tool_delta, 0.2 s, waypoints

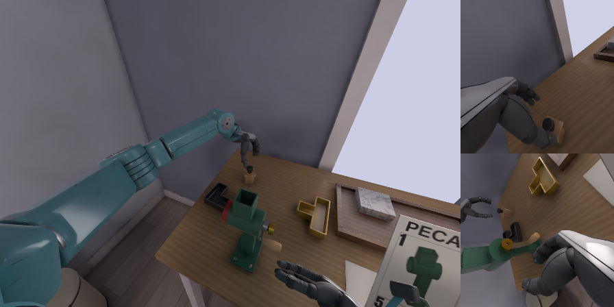R 109 415 158, -91 0 42, 26 79 56, 42, tips 15 18 124, 21 75 125, 4 75 125. L 82 422 556, 21 97 -15, -57 0 -82, 70, tips 15 -4 125, 22 -90 126, 4 -89 125. Base. Head 27 36. Camera 543, 0 58 81, 100 0 0

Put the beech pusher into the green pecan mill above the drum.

R499500501t500499500i501500500m500500500 L496500514500500500493t500494500i499505500m501507500 B500499500 E496500
